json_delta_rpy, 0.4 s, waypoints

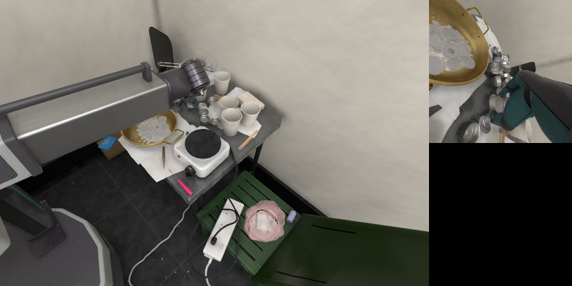R -13 802 67, 1 39 -92, -100 1 -1, 14, tips 15 22 122, 15 70 123, 7 32 74, -8 28 68, -16 30 59. Camera 486 415 612, -43 45 -78, 70 71 2

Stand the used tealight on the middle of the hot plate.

{"arm": {"position": {"x": 8.7, "y": -5.6, "z": 20.6}, "rotation": {"roll": 0.0, "pitch": 0.0, "yaw": -0.7}, "grip": 0.01, "thumb": {"thumb_x": 0.7, "thumb_y": 8.6, "thumb_z": -1.8}, "index": {"index_x": 0.9, "index_y": -8.6, "index_z": -1.1}, "middle": {"middle_x": 0.0, "middle_y": 1.0, "middle_z": -1.6}, "ring": {"ring_x": 0.0, "ring_y": 0.1, "ring_z": -2.8}, "little": {"little_x": 0.6, "little_y": 0.1, "little_z": 0.6}}}
